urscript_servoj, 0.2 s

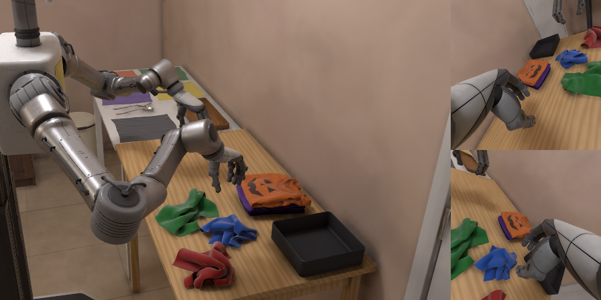R joints 33 66 -43 131 48 -60 35, 566 -223 993, 6 4 -100, 82 57 7, 45, tips 14 20 134, 25 81 136, 6 82 135, -11 82 132. L joints 27 49 -35 135 40 -76 32, 546 173 983, 6 -4 -100, -82 56 -7, 45, tips 14 -20 134, 25 -81 135, 6 -81 136, -11 -82 131. Torso joints 779. Base. Camera 230 -1492 1747, 23 87 -44, 97 -24 4
servoj([0.5768, 1.1490, -0.7441, 2.2951, 0.8406, -1.0432, 0.6082]) # right
rq_move(144) # right
set_thumb([0.014, 0.020, 0.134]) # right
set_index([0.025, 0.081, 0.136]) # right
set_middle([0.006, 0.082, 0.135]) # right
set_ring([-0.011, 0.082, 0.132]) # right
servoj([0.4687, 0.8634, -0.6064, 2.3478, 0.7059, -1.3274, 0.5554]) # left
rq_move(145) # left
set_thumb([0.014, -0.020, 0.134]) # left
set_index([0.025, -0.081, 0.135]) # left
set_middle([0.006, -0.081, 0.136]) # left
set_ring([-0.011, -0.082, 0.131]) # left
set_torso([0.779])
set_base([0.000, 0.000, 0.0000])

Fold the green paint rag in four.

servoj([0.5842, 1.1148, -0.7603, 2.2877, 0.8014, -1.0792, 0.6438]) # right
rq_move(156) # right
set_thumb([0.014, 0.024, 0.134]) # right
set_index([0.025, 0.078, 0.136]) # right
set_middle([0.006, 0.080, 0.135]) # right
set_ring([-0.011, 0.080, 0.132]) # right
servoj([0.4767, 0.8166, -0.6458, 2.3438, 0.6332, -1.3733, 0.6118]) # left
rq_move(156) # left
set_thumb([0.014, -0.024, 0.134]) # left
set_index([0.025, -0.079, 0.135]) # left
set_middle([0.006, -0.079, 0.136]) # left
set_ring([-0.011, -0.081, 0.131]) # left
